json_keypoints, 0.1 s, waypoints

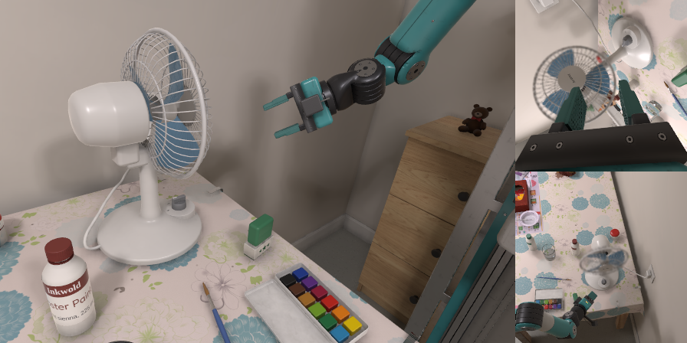R 340 -585 999, 66 -57 -49, -17 52 -84, 48. Camera 788 -164 1199, -62 -63 -46, -75 66 10
{"arm": {"points": [261.5, -516.8, 1058.0, 346.3, -603.0, 1027.4, 334.4, -567.7, 970.5]}}

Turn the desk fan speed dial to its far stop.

{"arm": {"points": [267.7, -538.9, 1037.3, 363.3, -613.3, 1007.8, 340.1, -588.7, 948.8]}}
